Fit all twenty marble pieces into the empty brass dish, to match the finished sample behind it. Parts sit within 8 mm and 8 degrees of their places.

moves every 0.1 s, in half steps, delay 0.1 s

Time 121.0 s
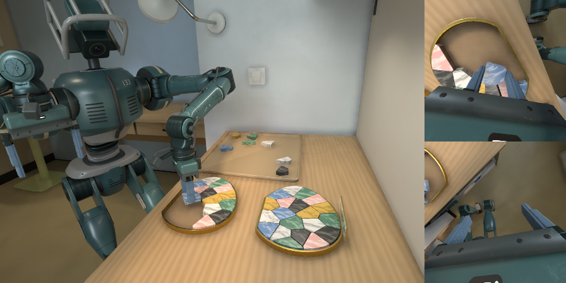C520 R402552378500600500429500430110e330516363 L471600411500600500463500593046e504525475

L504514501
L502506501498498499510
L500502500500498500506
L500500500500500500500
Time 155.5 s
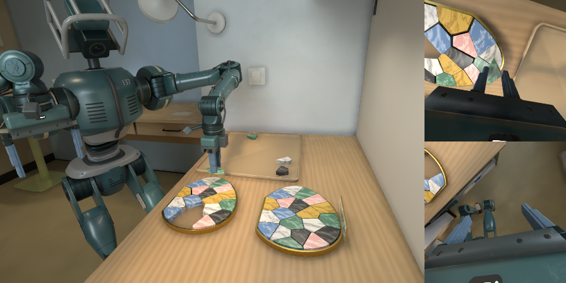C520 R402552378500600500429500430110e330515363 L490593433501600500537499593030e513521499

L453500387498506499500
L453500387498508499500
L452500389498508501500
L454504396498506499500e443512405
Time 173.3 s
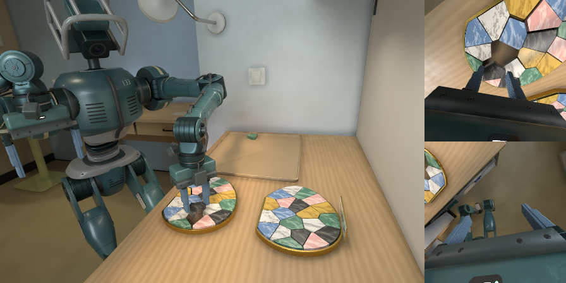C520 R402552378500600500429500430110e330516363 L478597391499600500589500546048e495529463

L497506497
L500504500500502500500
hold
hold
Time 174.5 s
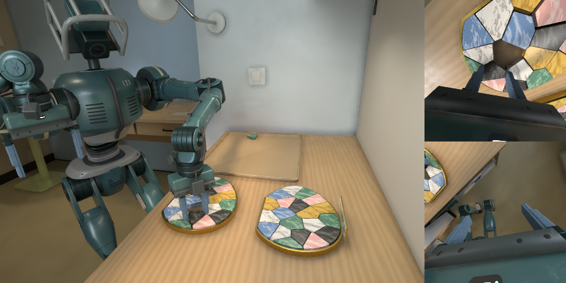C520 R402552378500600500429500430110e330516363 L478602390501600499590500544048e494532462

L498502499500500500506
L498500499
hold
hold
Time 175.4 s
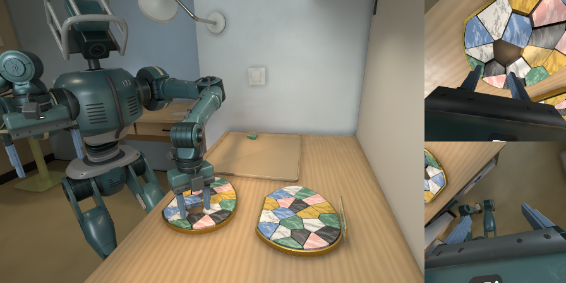C520 R402552378500600500429500430110e330516363 L478596391500600499589500545068e496529464

L523472555500486500500
L529486576500482500500e548480569
L538496595502478501500e552482589
L544500610502474501500e551486601
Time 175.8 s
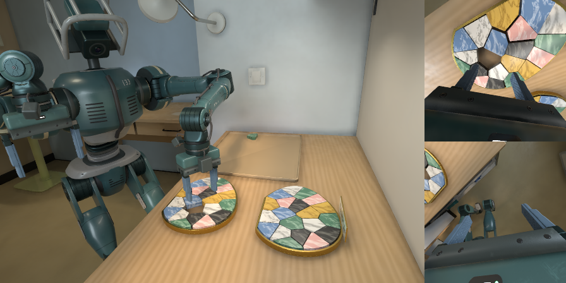C520 R402552378500600500429500430110e330516363 L485592407500600499582500557071e506525479

L545502614502472501500e544490610
L545502614502470501500
L545500614502470501500
L547500615502472501500
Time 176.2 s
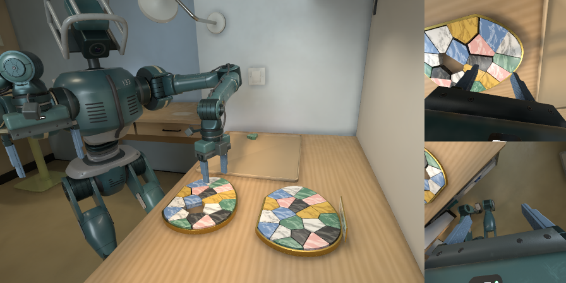C520 R402552378500600500429500430110e330516363 L495592432500600499568500574071e514524504

L547502615500472500500e505498623
L547502615500472500500
L545500614502472501500
L545500614502472501500
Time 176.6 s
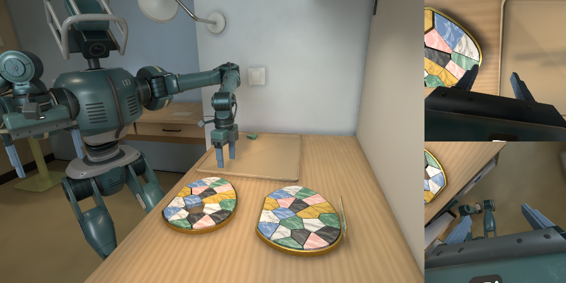C520 R402552378500600500429500430110e330516363 L506593457501600499550501586071e513525532

L545500614502472501500
L545500614502472501500
L545500614502472501500
L545500614502472501500
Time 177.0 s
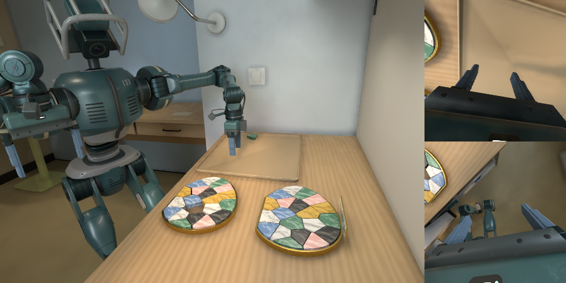C520 R402552378500600500429500430110e330516363 L516592483500600499530501595071e503529557

L545500614500472500500
L547500615500472500500
L545500612502472501500
L545502614502472501500e439520550
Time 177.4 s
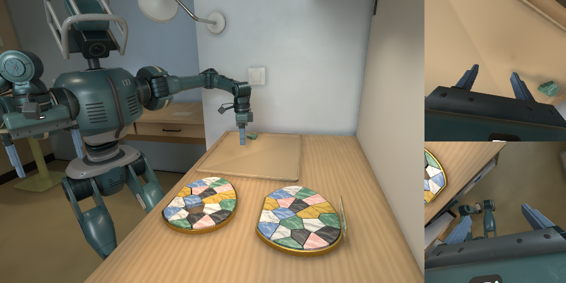C520 R402552378500600500429500430110e330516363 L526592508500600499509501600071e489533574

L545502614501472498500e446520540
L545502612501472498500e453516532
L541508605502474501500e464512522
L538516595502476501500
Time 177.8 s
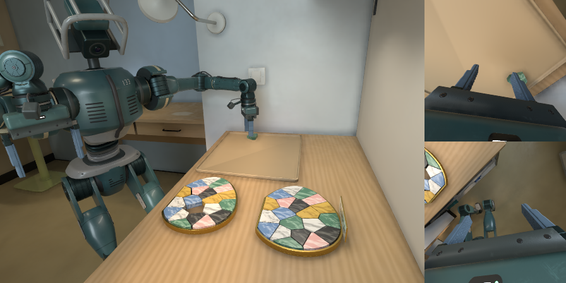C520 R402552378500600500429500430110e330515363 L536593532500600499488501599071e478537581

L531520578502480501500
L522520557501486498500
L515518534501492498500
L507514517
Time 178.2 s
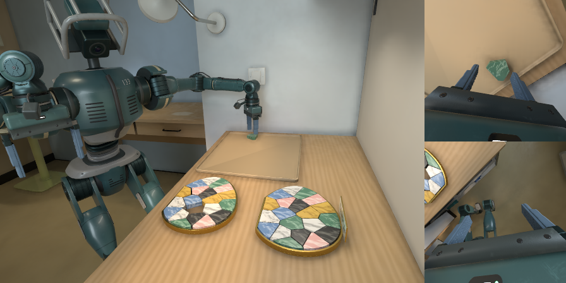C520 R402552378500600500429500430110e330515363 L542598546500600499476501597071e476537583

L503506505502498501500
hold
hold
L500500500
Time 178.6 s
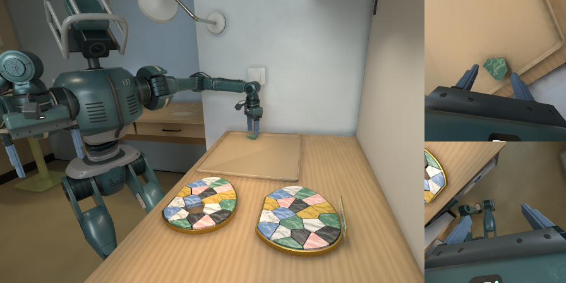C520 R402552378500600500429500430110e330515363 L542598546500600500475500597071e476537583

L500504500
L500516500501498498500
L501526498
L501522498
L500512500498500499496
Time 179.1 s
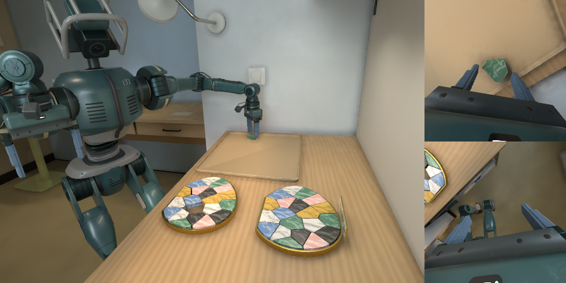C520 R402552378500600500429500430110e330515363 L542602546501600500475500597071e476536582

L500506500
L500502500500500500496
hold
L500500500501500498496
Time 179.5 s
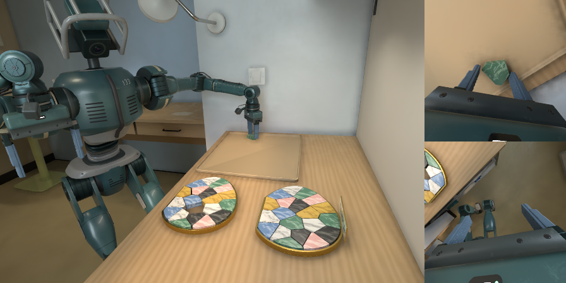C520 R402552378500600500429500430110e330515363 L542603546501600500475500597064e476536582

hold
L500500500500500500496
hold
L500498500500500500496
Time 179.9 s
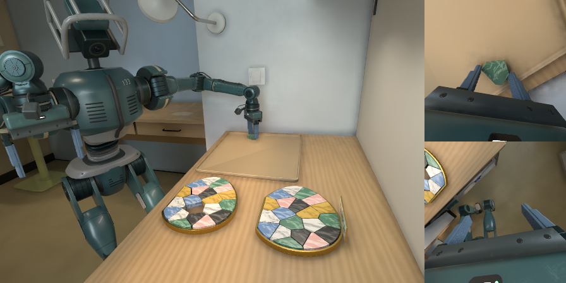C520 R402552378500600500429500430110e330515363 L542603546501600500475500597059e476536582

L500486500
L499470498
L492462485500494500500e498504501
L487460469499484502500e502504499
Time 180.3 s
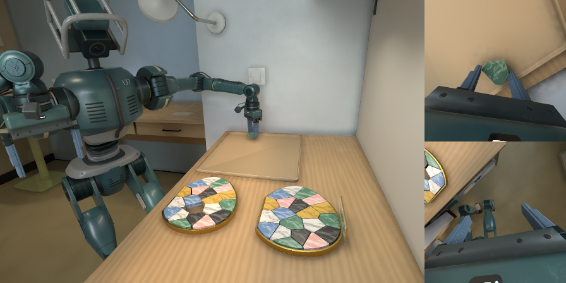C520 R402552378500600500429500430110e330516363 L542599546502600500474500597059e475537583

L477466445499474502500e507502496
L467476423500466500500e516502490
L458490404500458500500
L453498392500450500500
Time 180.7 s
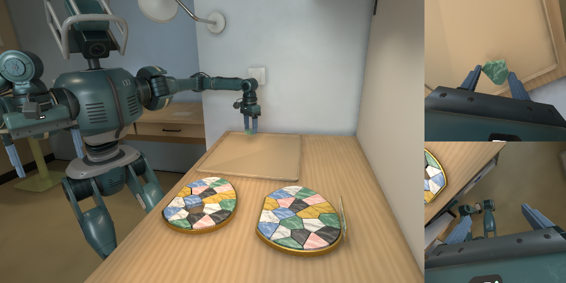C520 R402552378500600500429500430110e330515363 L535593532502600500453501588059e479537581

L451500387499448502500
L451498385498446501500
L449500384498446501500
L449500384500448500500
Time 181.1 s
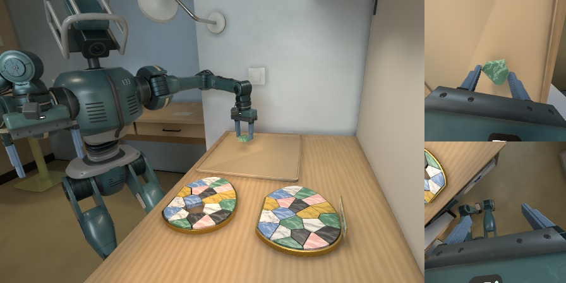C520 R402552378500600500429500430110e330515363 L524593507501600500423501563059e491533572

L451498385498446499500
L451498385498446499500
L451500385498446501500e563476402
L449500384498446501500e557472388
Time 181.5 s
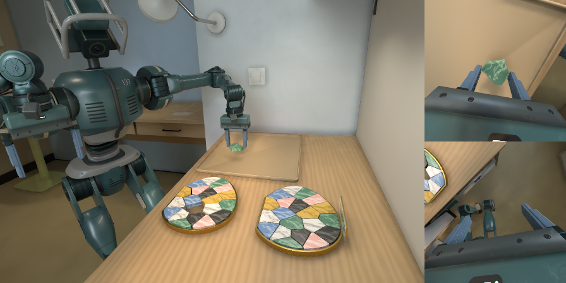C520 R402552378500600499429500430110e330515363 L513593481502600500404501528059e506528552

L451498385498446499500
L451498387500448500500
L451500385498448501500
L451500385498446501500
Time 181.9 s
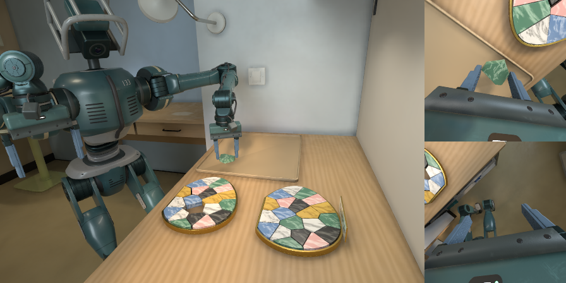C520 R402552378500600500429500430110e330516363 L501593456501600501401501488059e514524525

L451498387498446499500e503490373
L451498385498446499500e491490372
L451500385498446499500e481496377
L453500385498448499500e471502382
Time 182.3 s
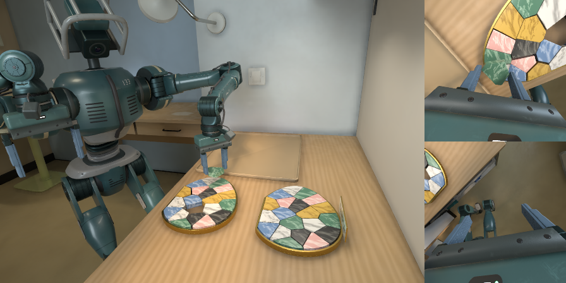C520 R402552378500600500429500430110e330516363 L490593430501600501414501449059e513522497

L455504392498452499500e465506395
L459510402498454499500e460512404
L469514422498462499500e464514426
L480516444498474499500e470512447
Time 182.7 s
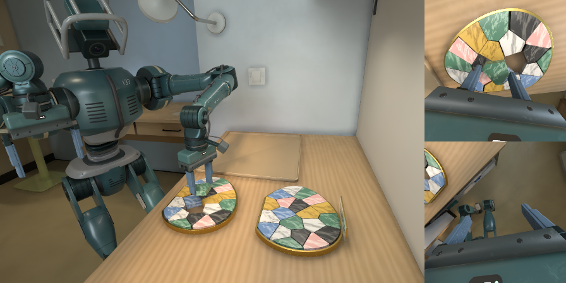C520 R402552378500600500429500430110e330515363 L479594408501600501437501422059e504525475

L490516465498484499500
L495514482498492499500
hold
hold
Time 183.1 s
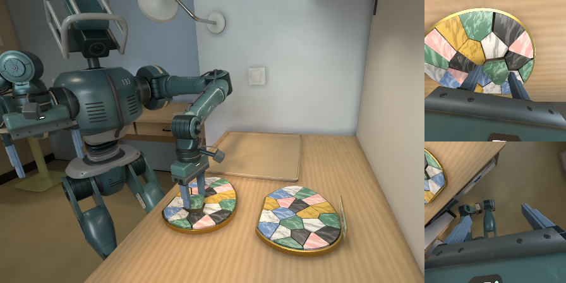C520 R402552378500600500429500430110e330515363 L477598401501600500446501416059e501527470

L502500501
hold
hold
L500504500499498502500
L500508500501498504500
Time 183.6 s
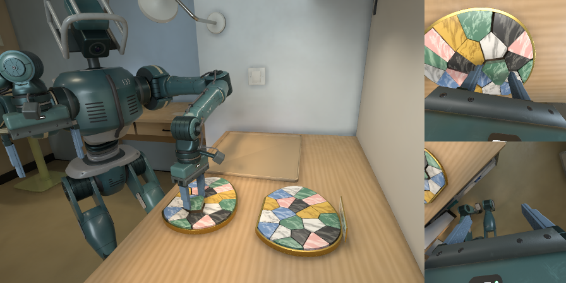C520 R402552378500600500429500430110e330515363 L477598401501600500446500416059e501527471

L500510500
L500512500
L499512502
L499512504
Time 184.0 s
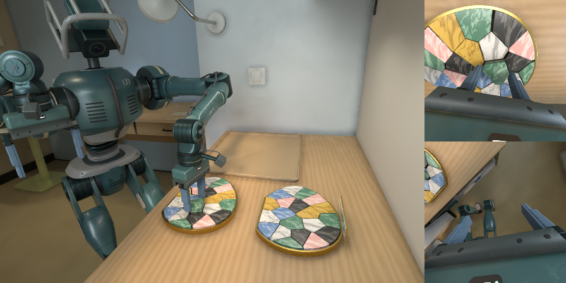C520 R402552378500600500429500430110e330515363 L477601401499600500446500416059e501529471

hold
L500504500500498500510
L500500500500498500506
L498500499
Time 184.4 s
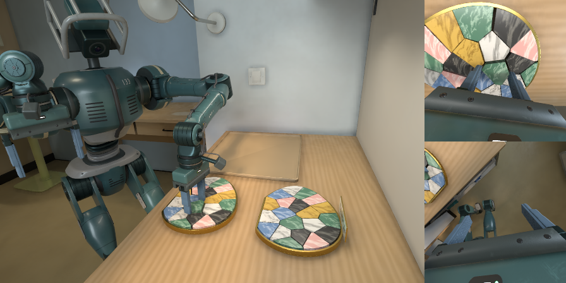C520 R402552378500600500429500430110e330515363 L477602401499600500447500415065e501529471

hold
L500500500
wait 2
L500486500
L500470500498500499540
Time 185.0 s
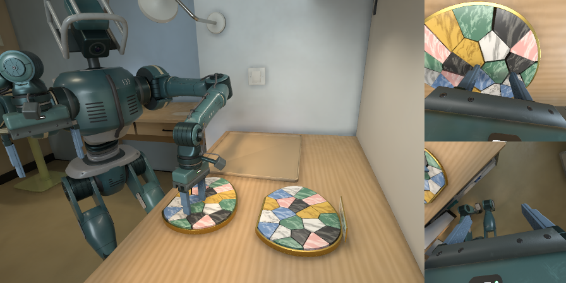C520 R402552378500600500429500430110e330515363 L477602402499600500447500415065e501529471

L503462505498500499540
L507460512500500500540
L513460521500500500534
L517456528e514468529
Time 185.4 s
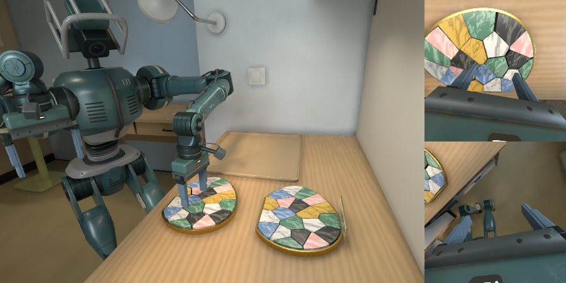C520 R402552378500600500429500430110e330515363 L478593403500600499447499415089e503524475

L519430533
L522404538
L522398538
L521406536
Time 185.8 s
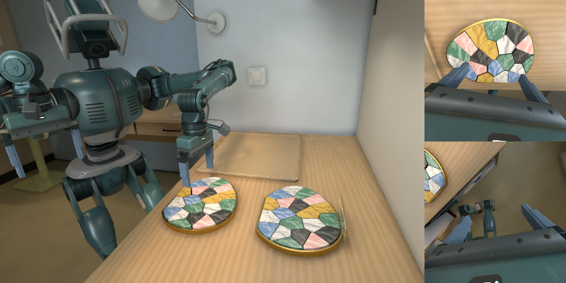C520 R402552378500600500429500430110e330516363 L482576411500600499447499415110e507515484

L517424528e503462530
L511446520
L507468512502500501500
L505484506
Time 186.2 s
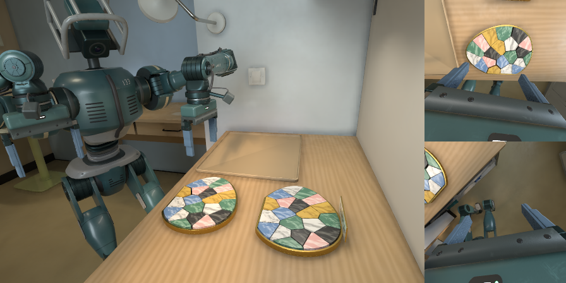C520 R402552378500600500429500430110e330515363 L486561417500600499447499415110e507509489

L503494503
hold
L500500500
hold
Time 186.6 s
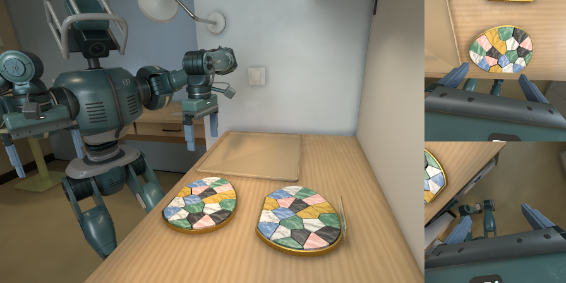C520 R402552378500600500429500430110e330515363 L486560417500600500447499415110e508508490

hold
hold
hold
hold
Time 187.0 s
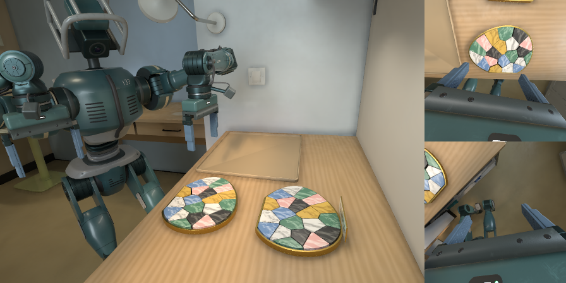C520 R402552378500600500429500430110e330515363 L486560417500600500447499415110e508508490

hold
hold
hold
hold
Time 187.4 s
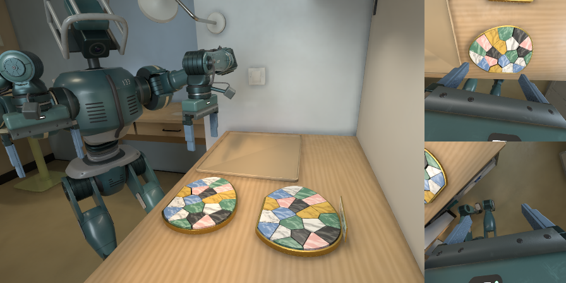C520 R402552378500600500429500430110e330515363 L486560417500600500447499415110e508508490

done
